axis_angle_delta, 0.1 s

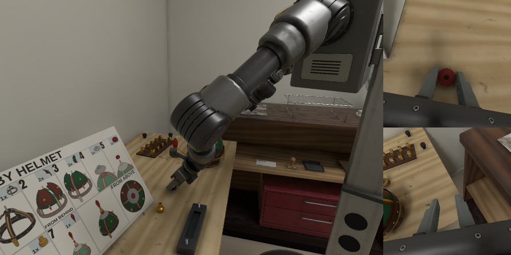R 495 -186 186, 69 12 -72, 17 -98 0, 29. L 462 355 16, 61 11 -79, 18 -98 0, 32. Base. Camera -80 914 524, 59 -74 -33, -78 -63 1

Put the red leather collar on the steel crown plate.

left position: 0.0 0.0 0.0; gripper: 1.6
base: 0.0 0.0 0.0
